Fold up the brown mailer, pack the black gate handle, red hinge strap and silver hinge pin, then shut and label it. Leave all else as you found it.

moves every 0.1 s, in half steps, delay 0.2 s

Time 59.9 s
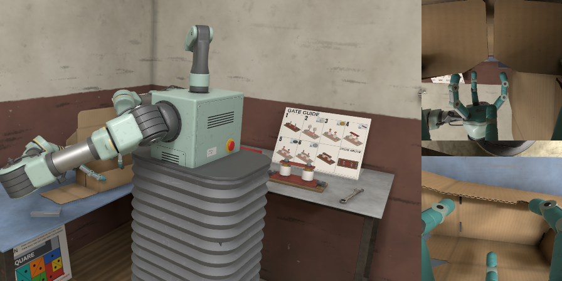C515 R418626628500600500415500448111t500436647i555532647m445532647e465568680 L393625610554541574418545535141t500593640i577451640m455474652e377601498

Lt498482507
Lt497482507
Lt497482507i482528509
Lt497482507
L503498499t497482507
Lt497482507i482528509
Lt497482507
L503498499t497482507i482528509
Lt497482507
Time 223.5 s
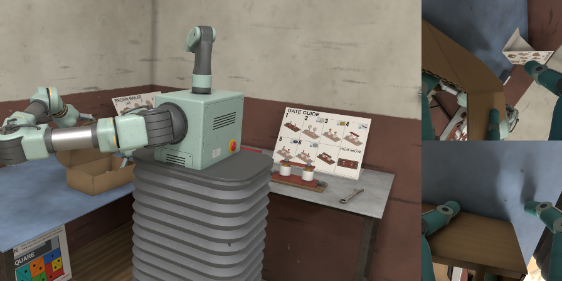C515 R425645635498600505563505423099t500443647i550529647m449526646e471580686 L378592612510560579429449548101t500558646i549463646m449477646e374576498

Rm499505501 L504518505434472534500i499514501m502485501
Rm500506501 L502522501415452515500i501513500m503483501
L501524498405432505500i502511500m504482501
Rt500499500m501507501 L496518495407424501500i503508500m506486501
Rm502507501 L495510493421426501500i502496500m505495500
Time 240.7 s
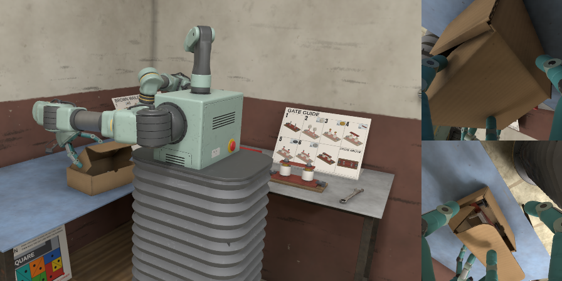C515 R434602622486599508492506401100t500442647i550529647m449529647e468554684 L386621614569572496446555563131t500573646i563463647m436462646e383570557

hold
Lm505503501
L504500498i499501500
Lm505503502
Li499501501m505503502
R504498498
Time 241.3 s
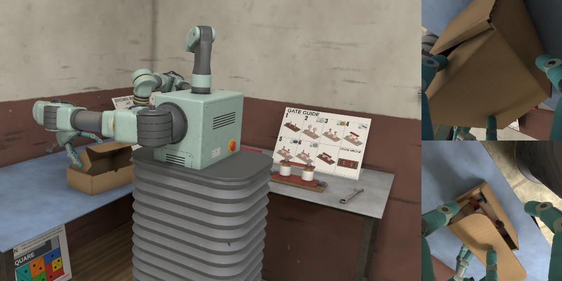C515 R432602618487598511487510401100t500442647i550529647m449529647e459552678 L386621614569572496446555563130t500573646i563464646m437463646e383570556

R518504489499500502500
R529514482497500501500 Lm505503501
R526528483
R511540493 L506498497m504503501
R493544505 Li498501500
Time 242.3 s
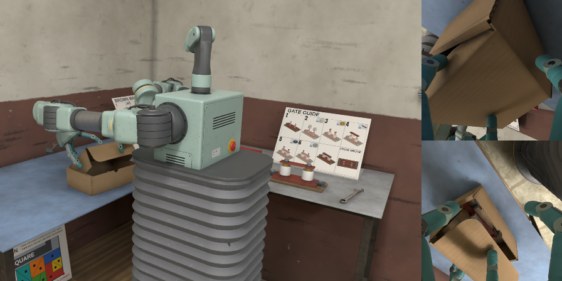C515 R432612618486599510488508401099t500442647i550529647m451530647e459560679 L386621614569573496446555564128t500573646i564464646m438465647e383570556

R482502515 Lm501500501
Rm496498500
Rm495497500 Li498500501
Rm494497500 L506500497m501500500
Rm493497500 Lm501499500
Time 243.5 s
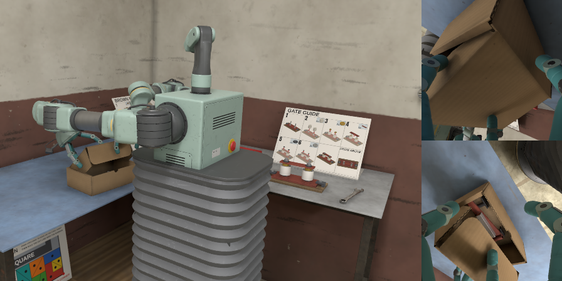C515 R428614622487599510488508401099t500442647i550529647m452529646e462561680 L386621614569572496446555563129t500573646i563464647m437465647e383570556

R510524490 L507506492494524522500m503497501
R510528490 L509506492495518525500i501500500
R508528491 L511506493497514529500m505497501
R508528491 L513506494498510531500m506498501
R510522490m495499499 L513508494499512534500m506498501
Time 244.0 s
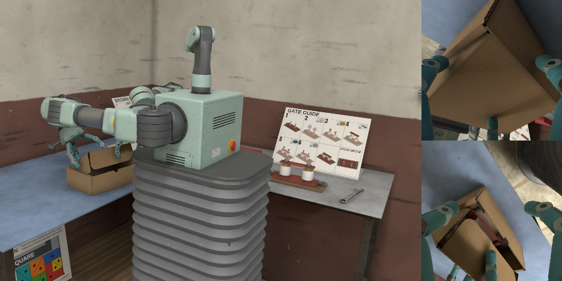C515 R430620621487599510488508401100t500442647i550529647m449528647e461565680 L386623613558580484448552568131t500573646i562464647m434464646e385566560

R515508486m495499499 L514512492499518538500m507498501
R525488485498502499500 L515514490498520543500
R538468483492502493500 L517516491498516547500m507498502e495490488
R546454492487502486500 L516514493498510547500m507499502
R551446508484500479500m500501500 L515512497497506545500m505501502
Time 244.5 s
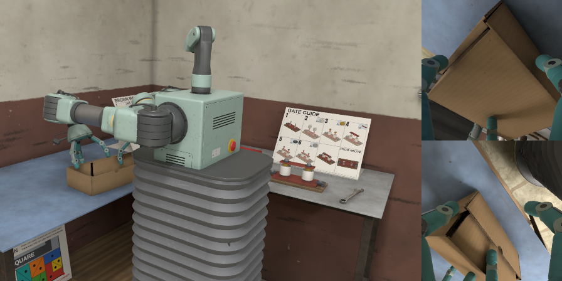C515 R433624618487599510489508401100t500442647i550529647m450529647e460568679 L388625612536591478444540572131t500573646i563463647m436462646e383562557

R542450520486500480500m504502500 L512508500498502536500
R528466516 Lm502502501
Rm503501500 L503496499498500511500m501502500
Rm502500500 L497484501
L488466500m499502500
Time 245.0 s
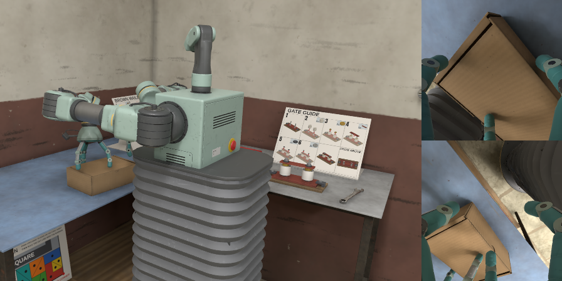C515 R442614620498600501488501401101t500442647i550529647m448529646e466566684 L389628612508597475437524574128t500573646i563463647m441461648e383560557

L479442500500500500500m497502499
L476438498m496501499
L483454497
hold
hold
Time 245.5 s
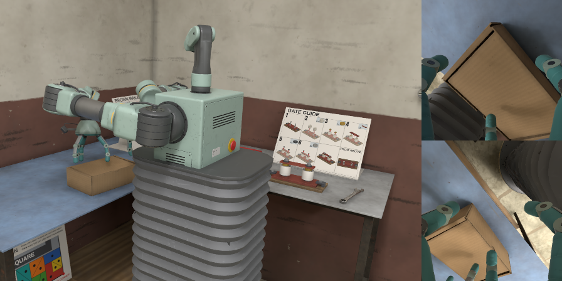C515 R442614620498600501489500401100t500442647i550529647m449529646e466565684 L386620613506597475437524574128t500573646i563463647m439464647e383554557

hold
hold
hold
B498498496
B491490484
B480479465
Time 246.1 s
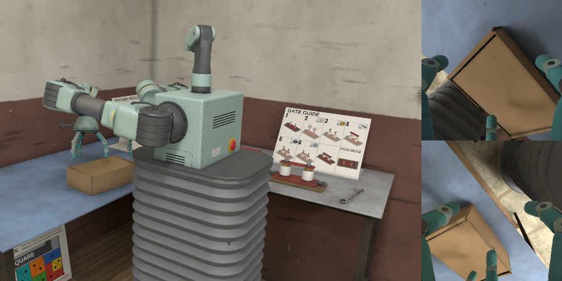C515 R442614620498600501488500401100t500442647i550529647m450529646e466565684 L385618612507597475437524574129t500573646i563463647m438464647e384552557

B470469449
B463463439
B462462437
B467466444
B476475458
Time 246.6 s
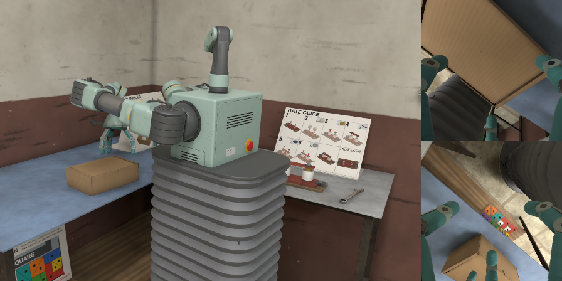C515 R471614633498600501473500404100t500442647i550529647m450529646e499565691 L414618634503597474449524583129t500573646i563463647m438464647e400552576

B487487477
hold
hold
hold
hold
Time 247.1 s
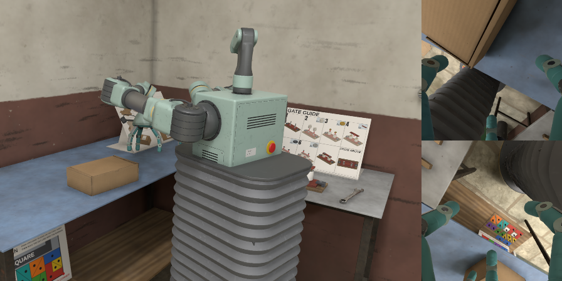C515 R490614638499600501464500407100t500442647i550529647m450529646e529565693 L433618645500597474458524588129t500573646i563463647m437464647e417553592

hold
hold
hold
hold
hold
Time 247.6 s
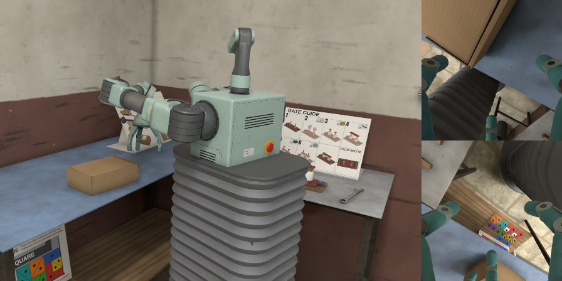C515 R490614638498600501464500407100t500442647i550529647m450529646e530565694 L434618645500597474458524588129t500573646i563463647m437464647e417552592

R499498497
hold
hold
R512502546505484507500t500505500i495497500m506497500 L461492459497484505500t500493500i495503500m505503500
R522508594510470515500t500511500i490494500m511494500 L420490419495468513500t500487500i490506500m510506500
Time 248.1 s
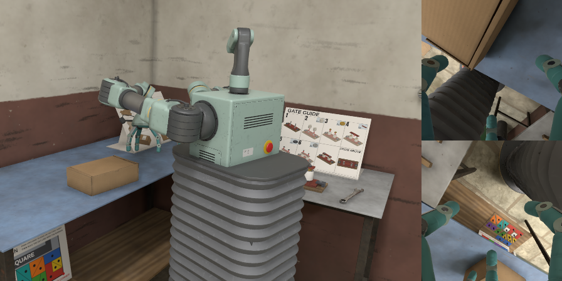C515 R490614638499600501464500407100t500442647i550529647m450529646e529565694 L433618645500597474458524588129t500573646i563463647m437464647e417553592

R533512635514458520500i490494500m511494500 L386486385492454518500i490506500m510506500
R536514641517454522500t500507500i490494500m511494500 L385484380492452518500t500493500i496502500m504502500
R535512643520454521500t500508500i490494500m510494500 L387482379491450520500t500496500i496502500m504502500
R534512645523454520500t500511500i490494500m510494500 L388482382492450521500t500503501i494504500m506504500
R534512645524454518500t500512500i489494500m510494500 L390482383491452523500t500490501i478513498m523513498
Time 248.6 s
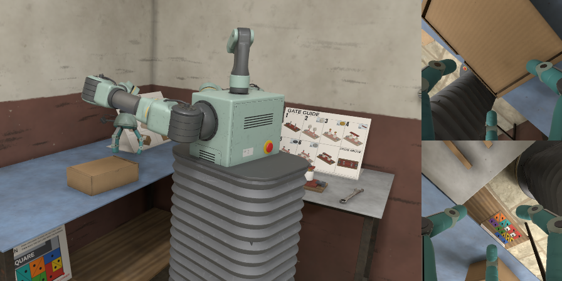C515 R494617660486599507487505401073t500454647i538522647m463522646e553564699 L415616627498595470435522573106t500560647i553469647m447469647e407550578

R534514645525456517500t500512500i489494500m510494500 L392484384491452523500t500498500i499501500m501500500
R534514645527456518500t500506500i499499500m501500500 L393484385491454523500m495497500
R534514645528456516500t500510497i488493496m511493496 L395484386493454524500e477494413
R534514645530456515500t500503500i497498500m503498500 L397484387493454524500
R532514644531458514500t500508498i489494497m510494497 L398484388493452524500m498499500
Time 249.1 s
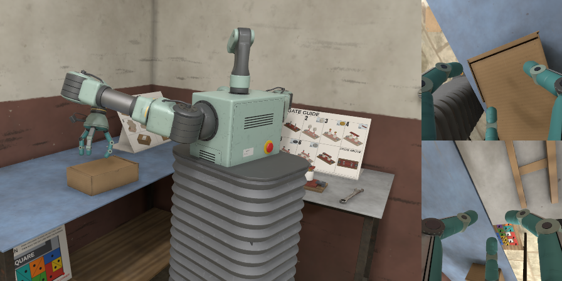C515 R501620692469594516518522404045t500470647i526515647m474515646e586566695 L391613603495593463411512544095t500557647i547473647m453473647e398545557

R532514644533460515500t500519492i478487487m522487488 L400484389494454527500
R532514644533460515500t500503499i496498499m503498499 L404484394494456527500
R534514645536460514500t500493503i509505504m491505504 L420486410496462523500
R534514645537462512500 L441490431497470517500
R531514645540462511500e494510503 L464494458498482511500
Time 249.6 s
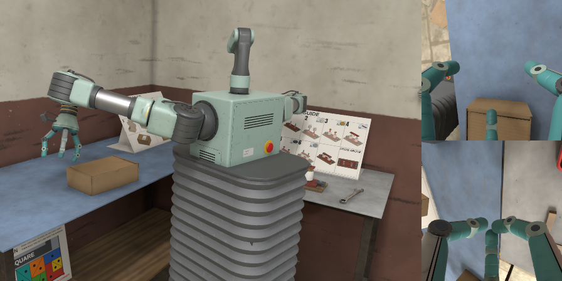C515 R507623724454585524542545421011t500483643i510506641m489506641e601568689 L369610579492590457401496510099t500558647i550471647m450471647e395544539

R531514645540464511500e481512510
R530514640538466510500m499501501
R529514633539470509500
R524510614534474508500
R520508593531480506500
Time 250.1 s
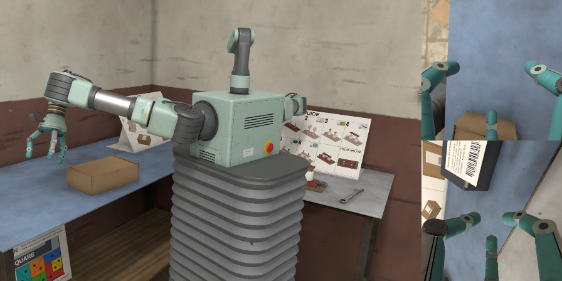C515 R514627755440573531556567450036t500474646i522512646m477513646e601570689 L363609572491589455401490500099t500558647i550471647m450471647e395544534

R512504560520486505500
R506500529
R500498507
R501496498503500499500
hold
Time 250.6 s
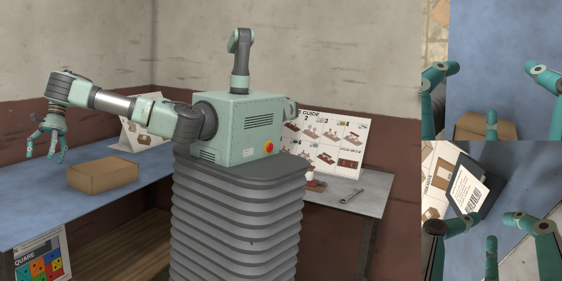C515 R517629772433566535558575469036t500474646i522512646m477513647e594576692 L363609572491589455401490500099t500558647i550471647m450471647e395544534

hold
R499496497
hold
hold
R499494497 L500498500
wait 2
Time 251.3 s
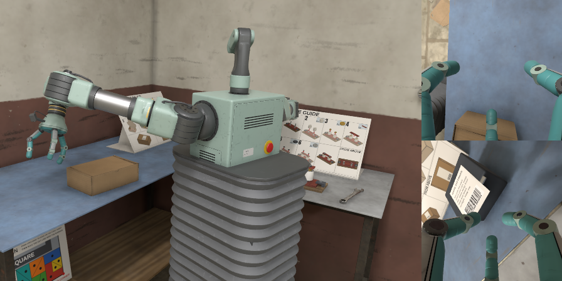C515 R517629772433566535558576470036t500474646i522512646m477513647e594576692 L363609572491589455401490500099t500558647i550471647m450471647e395544534

R499496497
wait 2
R482500503
R463504511
R449504517
R447502520
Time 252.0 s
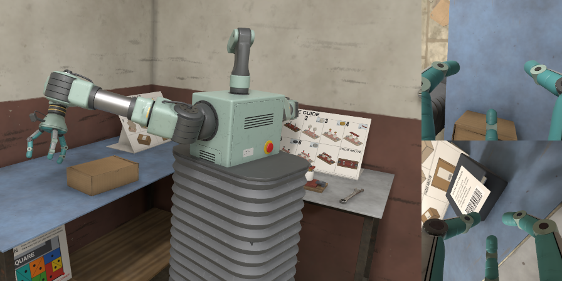C515 R517628772433566535558576470036t500474646i522512646m477513647e593576692 L363609573491589455401490500099t500558647i550471647m450471647e395544534

R455496518
R465494512
R483494506
hold
R498496499
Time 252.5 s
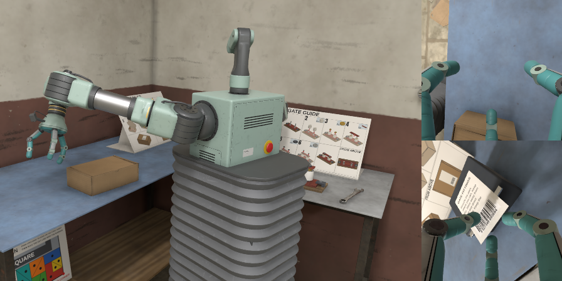C515 R506630776433566535558575470036t500474646i522512646m477513647e582578695 L363609573491589455401490500099t500558647i550471647m450471647e395544534

Rt500504500i497499500m504498500
R499496497i496498500m505497500
Rt500504500
Rt500504500i496498500m505497499
Rt500504500i497498500m505497500
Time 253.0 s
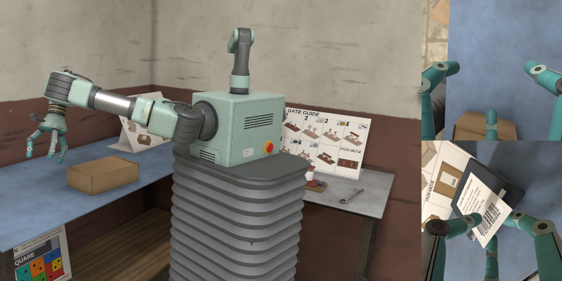C515 R505629777433566535558576470030t500477646i520512646m480512647e580578696 L363609573491589455401490500099t500558647i550471647m450471647e395544534

Rt500504500i497498500
Rt500504500i496498500m504498500
Rt500504500i496498500m505497500
Rt500504500i496498500
Rt500504500i496498500m505497500
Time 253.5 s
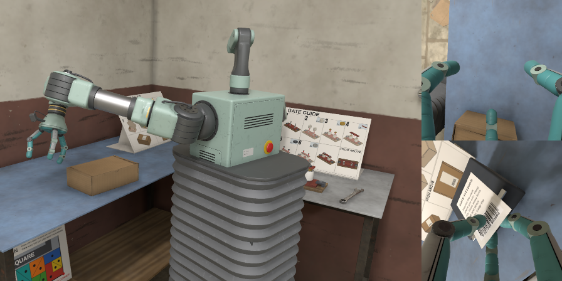C515 R505629777433566535558576470018t500483646i515509646m486508647e580578696 L363609573491589455401490500099t500558647i550471647m450471647e395544534

Rt500504500i496498500m505497500
Rt500504500i496498500m505497500
Rt500499500i496497500m501499499
Rt500499500i496497500m500500499
Ri496497500
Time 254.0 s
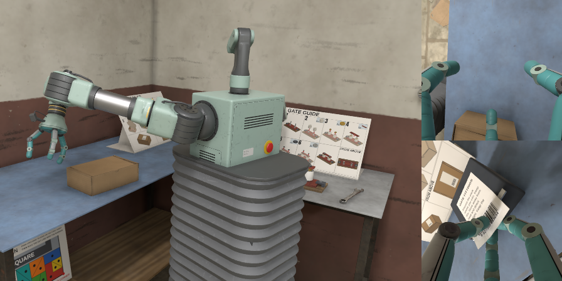C515 R505629777433566535558576470006t500488647i510506647m492505647e580578696 L363609573491589455401490500099t500558647i550471647m450471647e395544534

Rt500502499i499499499m502499499
Rt500506497i493496495m508495496
hold
R502496497
R508490493
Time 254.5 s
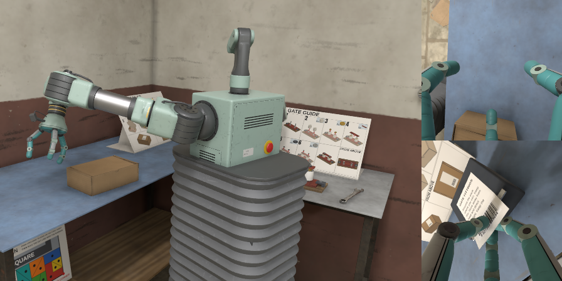C515 R505629777433565535558576470003t500487646i507504646m493504646e580578696 L363609573491589455401490500099t500558647i550471647m450471647e395544534

R516486488
R526476483t500506498
R535470479
R539462476
R539458476t500505498i492497496m508496496
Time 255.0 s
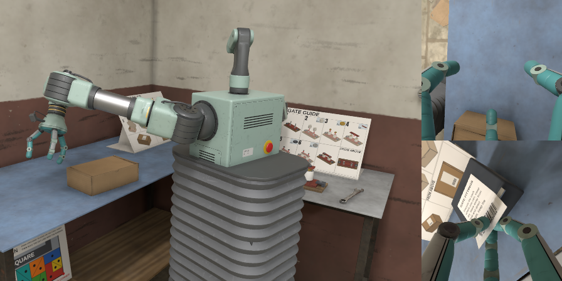C515 R507628776433566535558575469000t500489646i507503646m494503646e583577695 L363609573491589455401490500099t500558647i550471647m450471647e395544534

R537446475t500506497i491496495m509495495
R536432477t500507496i490495494m510495494
R530410480t500508496i489495493m511494493
R525396485t500509496i488494493m512494493
R516418488t500509495i487493492m513493492
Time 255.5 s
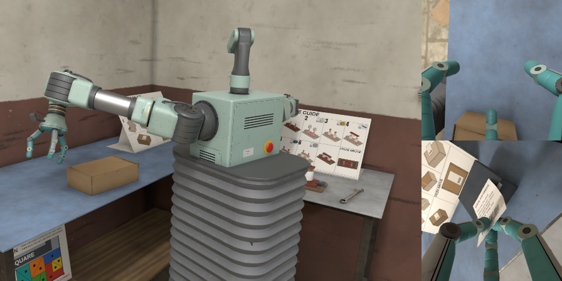C515 R515619772433565535558576470000t500490646i506503646m495503646e594572692 L363609573491589455401490500099t500558647i550471647m450471647e395544534

R507454492t500510495i486493491m514493491
Rt500511494i485492490m515492490
R499496497i484492490m516491489
Rt500512493i483491488m517491488
Rt500513493i482491488
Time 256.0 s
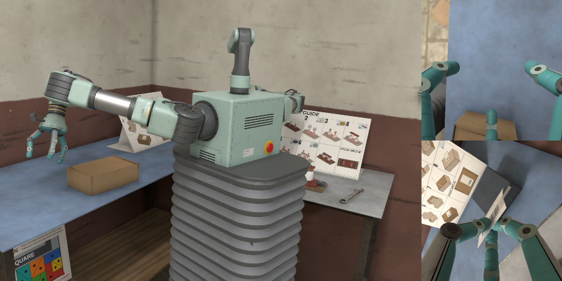C515 R519605770433566535558575470000t500491646i506502646m495502646e598567691 L363609573491589455401490500099t500558647i550471647m450471647e395544534

Rt500514492i481490486m519490486
Ri480490486m520489486
R500496496t500515491i480489485m520489485
Rt500516491i479489484m521488484
Rt500517490i478488483m522488483
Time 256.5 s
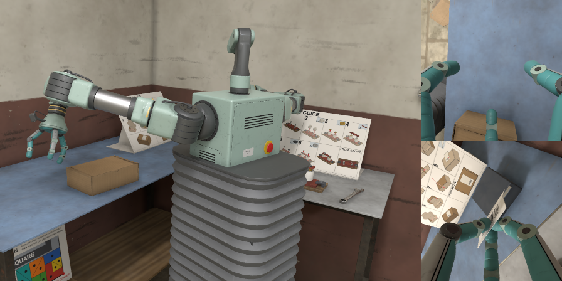C515 R519605770433566535558576470000t500491645i506502645m495502646e598567691 L363609573491589455401490500099t500558647i550471647m450471647e395544534

R502496497i477488482m523487482
Rt500518489i476487481m524487481
Rt500519488i475487480m525486480
R484492477503498499500i474487479m525486479 L510498515
R452482440507496495500t500520487i474486478m526486478 L525496549
R423474405514492492500t500521487i473486477m527485477 L541494581
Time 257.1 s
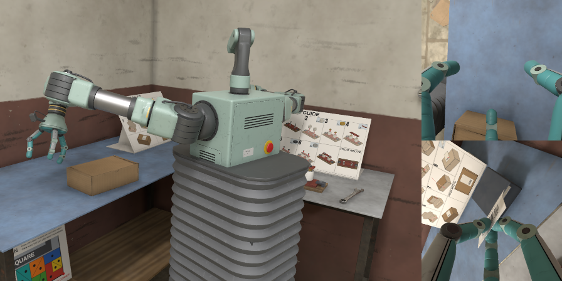C515 R519605770433566535558576470000t500491645i506502645m495502645e599567690 L363609573491589455401490500099t500558647i550471647m450471647e395544534

R408468387518490489500t500521486i472485476m528485476 L550492598497500501500
R406468383518490489500t500522485i471485475m528484474 L548494593
R404468382518490489500t500523485i471484474m529484474e476486514 L541494577
R404470382517492491500t500523484i470484473m530483472e462486517 L526496550
R402468381516492493500t500524483i469483471m530483471e448486523 L513496526
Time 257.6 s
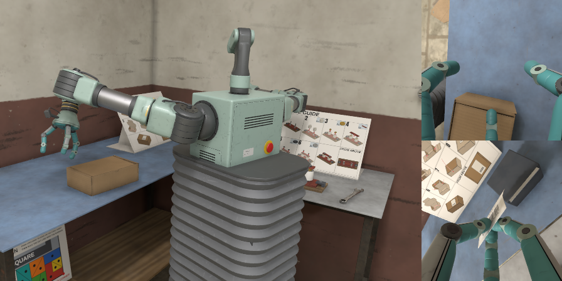C515 R505601752435566538564574480000t500491645i505502645m496502645e601565689 L371608588491588454401490500099t500558647i550471647m450471647e397543549

R403474379510496494500m531483470e434488526
R405482380501502498500t500525482i468483469m532482469
R408492380490510506500i467482468m532482468 L500498496
R408500380481518512500t500526481i467482467m533481467
R410508376474524517500t500527480i466482466m534481465
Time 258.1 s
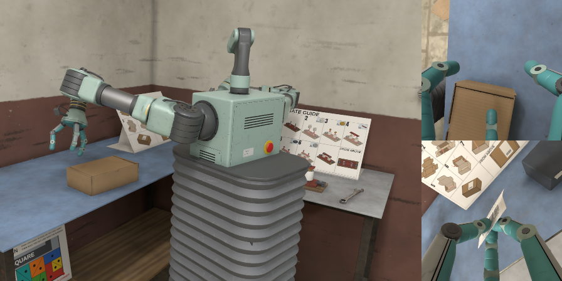C515 R484596728437566541568572489000t500492645i505502645m496502645e591562694 L374608595491588454401490500099t500558647i550471647m450471647e398543555

R410512376467528520500i466481465
R412514377465528521500m534481464e376518514
R412514377464530523500e370514508
R412516377465530521500i465481464
R412516377465530521500e359512492
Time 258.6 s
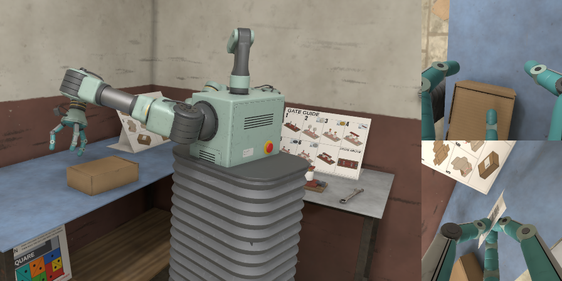C515 R464598702436566539555575464000t500492645i505502645m496502645e569565699 L374608595491588454401490500099t500558647i550471647m450471647e398543555

R410514376468526519500e356472481
R412512377475522515500e351426469
R412510377485514510500e345402452
R414506376494506503500e345414436
R414504376505496496500e345436420
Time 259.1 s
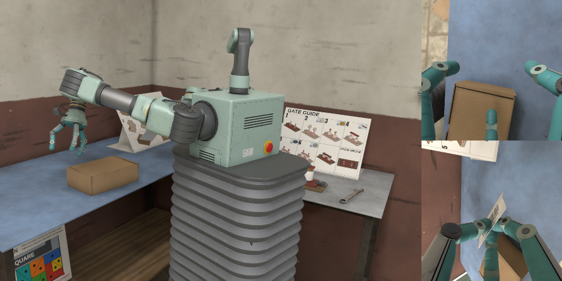C515 R445601676434566537535570437000t500492645i505502645m496502645e539561697 L374608595491588454401490500099t500558647i550471647m450471647e398543555

R415502375515490490500e351444407
R414500376521484487500e356436386
R415498375524482486500e368432373
R416498377525482485500e381448366
R417498376525482485500e392472363
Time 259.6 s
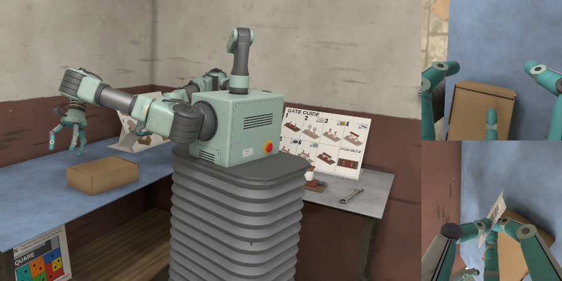C515 R426603649435566538538571441000t500492645i505502645m496502645e506544679 L374608595491588454401490500099t500558647i550471647m450471647e398543555

R425500387524484486500
R439498407519486488500
R460498437513490494500
R481496468506494497500
hold
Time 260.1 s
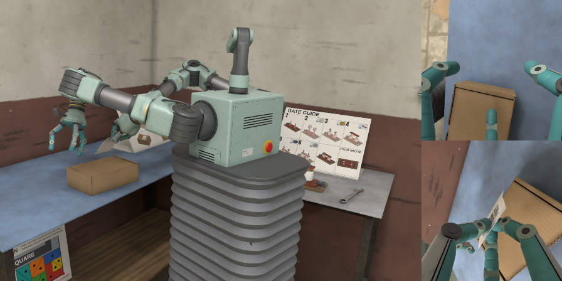C515 R408603624438566542552575460000t500492645i505502645m496502645e484537651 L373608595491588454401490500099t500558647i550471647m450471647e398543555

hold
hold
hold
hold
hold
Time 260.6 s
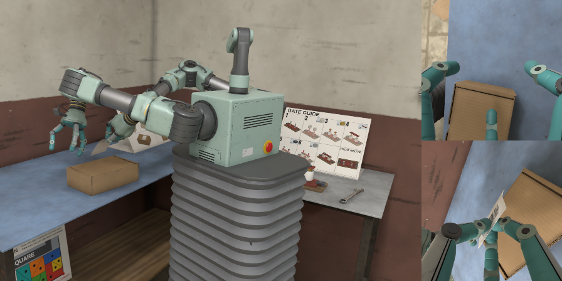C515 R405603621438565543554576463000t500492645i505502645m496502645e481537646 L374608595491588454401490500099t500558647i550471647m450471647e398543555

R505498503 L504496500
L506494501
hold
hold
hold
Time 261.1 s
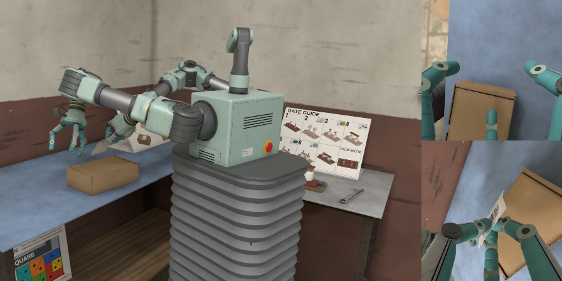C515 R405603621438565543554576463000t500492645i505502645m496502645e482537647 L374608595491588454401490500099t500558647i550471647m450471647e398543555

R504504498500502500500
R502510497500504500500
R502522497
R504528498
R506532497 L503498499
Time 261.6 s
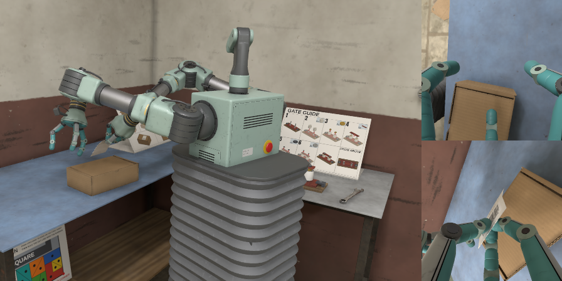C515 R405605621438566543554575462000t500492645i505502645m496502645e481537646 L374608595491588454401490500099t500558647i550471647m450471647e398543555

R512530495
R517532491
R524534486 L507498504
R528544484 L522506534
R528548484 L539514569
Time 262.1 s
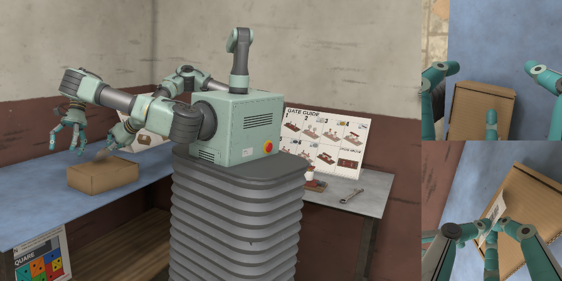C515 R407612620438565544553576462000t500492645i505502645m496502645e480542645 L374608595491588454401490500099t500558647i550471647m450471647e398543555

R523546488 L555522597
R518540492 L560526604
R513528494 L556540595
R508518493 L549554579
R506508494 L532554549
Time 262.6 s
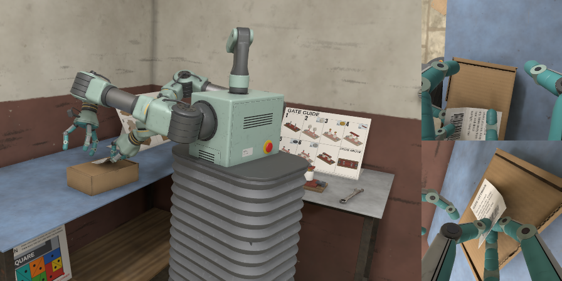C515 R411622617438565544553576462000t500492645i505502645m496502645e478547644 L382612611491588454401490500099t500558647i550471647m450471647e403546568

L519542523
L507522504
hold
Lm495498501
Lm494498501
